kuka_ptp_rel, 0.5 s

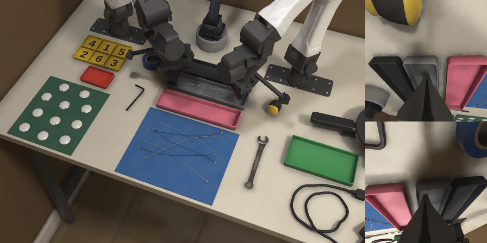R joints 52 3 123 40 69 -46, 220 -43 32, -13 41 -90, -98 -21 5, 1. L joints 34 -12 134 55 67 -73, 217 161 38, -17 -36 -92, 95 -31 -5, 1. Camera 1018 316 1012, -55 -23 -81, -37 93 -1

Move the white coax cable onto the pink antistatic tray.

R: PTP_REL {A1 -0.81, A2 -1.42, A3 -5.12, A4 6.08, A5 -0.22, A6 -0.72}
R: GRIP(0.0)
L: PTP_REL {A1 -0.24, A2 -1.17, A3 -5.02, A4 6.16, A5 0.00, A6 -0.45}
L: GRIP(0.0)
